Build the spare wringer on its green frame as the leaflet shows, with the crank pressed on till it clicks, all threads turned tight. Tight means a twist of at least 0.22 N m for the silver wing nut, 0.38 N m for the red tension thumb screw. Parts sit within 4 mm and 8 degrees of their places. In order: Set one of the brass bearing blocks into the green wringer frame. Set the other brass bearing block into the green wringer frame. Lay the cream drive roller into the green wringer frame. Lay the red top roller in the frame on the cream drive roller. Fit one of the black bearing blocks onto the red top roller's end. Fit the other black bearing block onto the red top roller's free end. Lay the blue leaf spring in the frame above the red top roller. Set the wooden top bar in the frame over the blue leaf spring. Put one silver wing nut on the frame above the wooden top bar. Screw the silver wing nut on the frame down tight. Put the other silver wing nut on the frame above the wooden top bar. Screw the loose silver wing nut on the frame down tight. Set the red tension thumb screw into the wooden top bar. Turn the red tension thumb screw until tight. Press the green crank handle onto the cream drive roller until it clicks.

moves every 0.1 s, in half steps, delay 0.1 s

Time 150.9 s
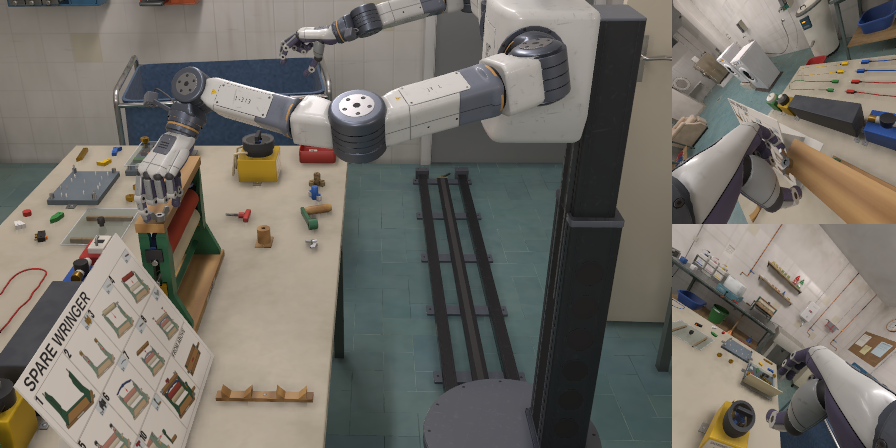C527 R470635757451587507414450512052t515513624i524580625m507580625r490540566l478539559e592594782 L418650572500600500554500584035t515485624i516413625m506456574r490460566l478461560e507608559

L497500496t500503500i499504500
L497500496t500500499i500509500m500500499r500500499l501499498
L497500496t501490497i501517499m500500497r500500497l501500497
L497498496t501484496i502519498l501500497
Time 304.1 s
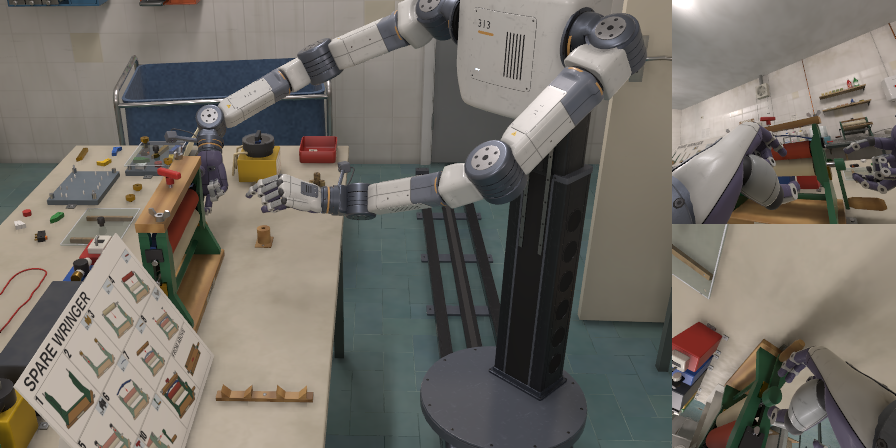C527 R416687663496507400507600507043t515518624i523576625m506575625r490540561l479539556e488628740 L455677633413545519549579538025t515481624i515425626m506457574r490460566l478461560e574645595

R557450541r500500502
R568442526500498500500r500500502l500500502
R564446520r500500502
R549460514r500500502
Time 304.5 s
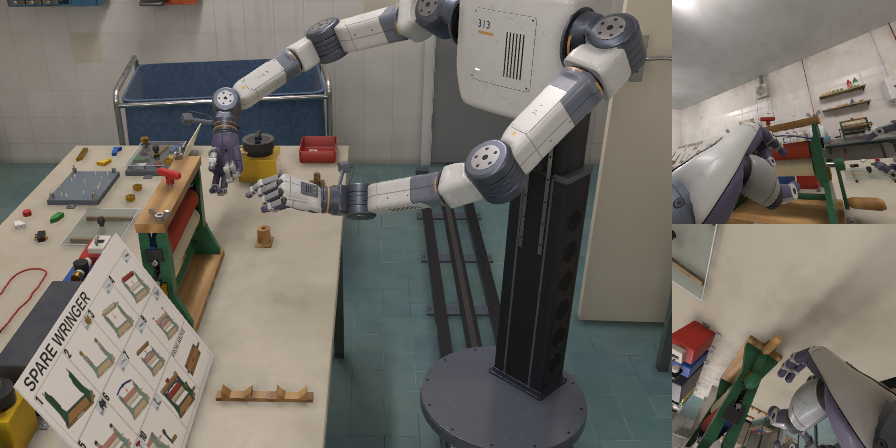C527 R426678673496508400507600507043t515518624i524575625m506575625r490540564l478539558e493617757 L455677633413545519549579538025t515481624i515425626m506457574r490460566l478461560e574645595

R534474509l501500501
R516486504
hold
hold
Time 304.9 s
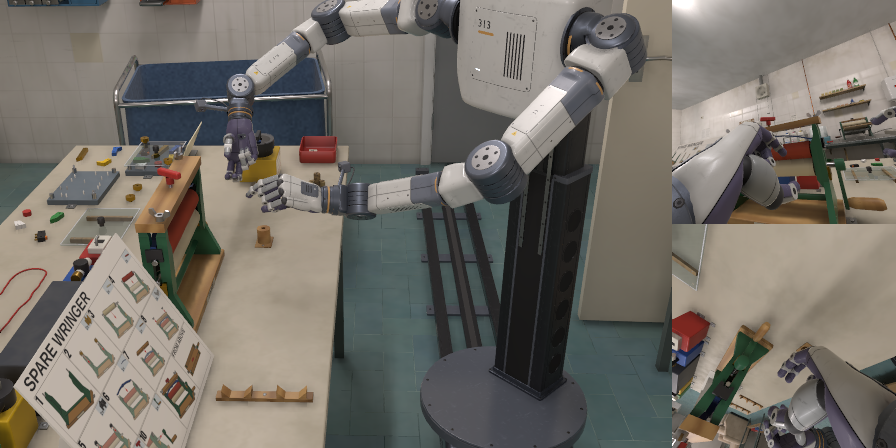C527 R434672675497508400507599507042t515518624i524575625m506575625r490540566l479539559e496608764 L455677633413545519549579538025t515481624i515425626m506457574r490460566l478461560e574645594

hold
hold
hold
hold
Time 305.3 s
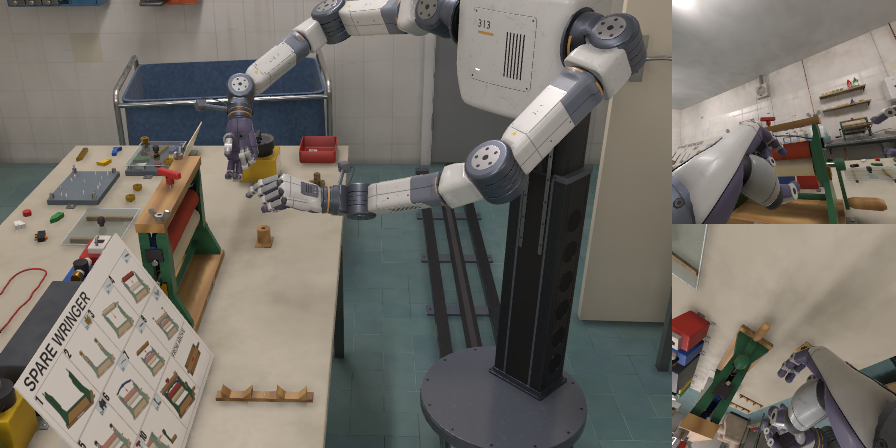C527 R434672675497508400507599507042t515518624i524575625m506575625r490540566l479539559e496608764 L455677633413545519549579538025t515481624i515425626m506457574r490460566l478461560e574645594

hold
hold
hold
hold
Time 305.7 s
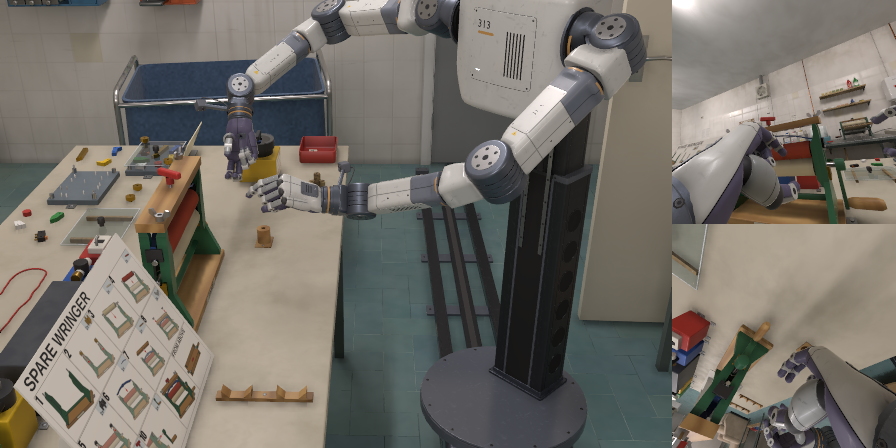C527 R434672675497508400507600507042t515518624i524575625m506575625r490540566l479539559e496608764 L455677633413545519549579538025t515481624i515425626m506457574r490460566l478461560e574645595

done
